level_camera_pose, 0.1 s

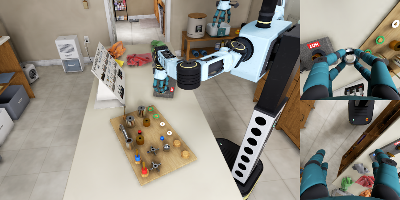R 450 398 1336, 0 100 0, -70 0 -71, 112, tips 19 -66 131, 19 66 131, -19 66 131, -19 -66 131. L 41 643 950, 0 100 -1, -48 -1 -88, 19, tips 20 17 131, 19 -19 131, -19 -19 131, -19 19 131. Base. Camera 767, -2 61 80, 100 4 0
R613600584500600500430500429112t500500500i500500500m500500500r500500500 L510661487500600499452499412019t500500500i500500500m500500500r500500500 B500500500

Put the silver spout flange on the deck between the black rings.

L515657506500600500454500411004t499492497i500512496m500513495r500488496
